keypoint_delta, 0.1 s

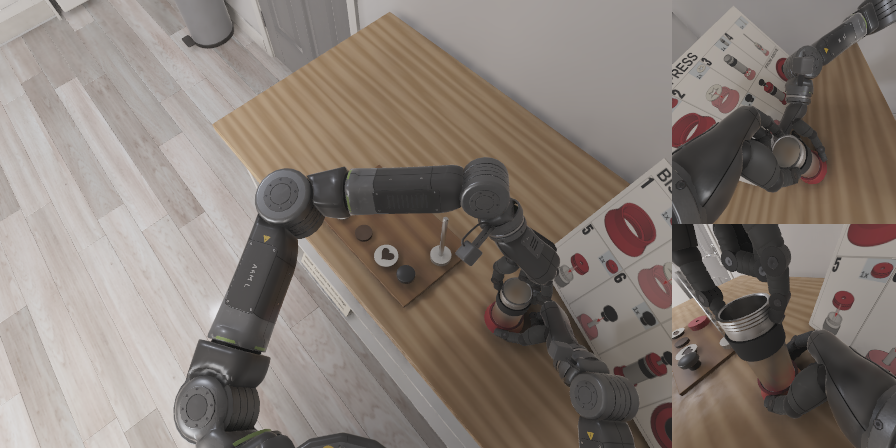R 209 922 290, -68 64 36, 47 -1 88, 57, tips 17 9 124, 24 80 125, 7 84 125, -10 43 56, -22 41 51. L 205 807 294, -9 99 -14, -87 0 50, 29, tips 16 -16 124, 14 -75 125, 6 -45 63, -10 -42 56, -22 -41 51. Base. Camera 1804, -11 87 48, 99 13 0

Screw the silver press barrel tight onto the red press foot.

R501502500506499512492500486t499531495i499486498m499486498r500500500l501500500 L507501495509501511466500506t500478496i503524494m500500500r500500500l500500500
